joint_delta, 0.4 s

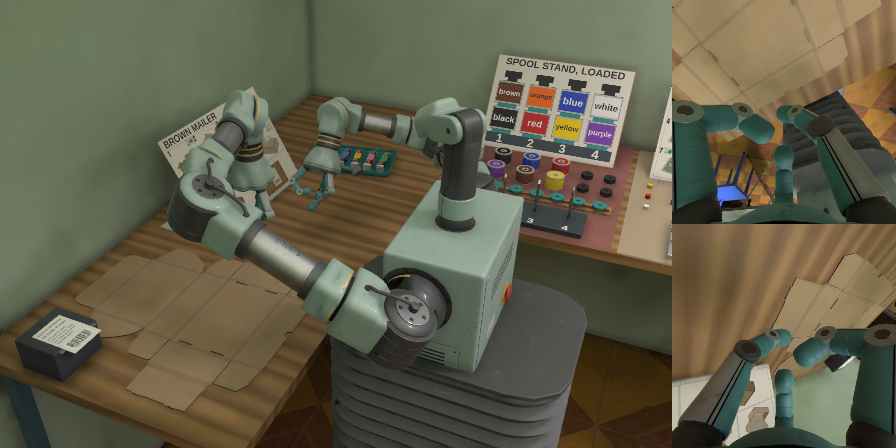R joints 71 66 -60 92 -101 105 89, 483 -332 910, 3 55 -84, 10 83 55, 9, tips 0 0 146, 17 9 108, -16 10 108. L joints 116 9 -90 87 -104 117 -50, 452 -20 1052, 0 0 -100, 0 -100 0, 9, tips 0 0 147, 16 -9 108, -16 -9 108. Torso joints 266. Base. Camera -234 1002 1817, 37 -76 -54, -90 -43 -1

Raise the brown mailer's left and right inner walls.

R588414439476459532509501i500500501m500500500 L499500500501500499502501t500500500i501500500m500500500 T501 B500500500
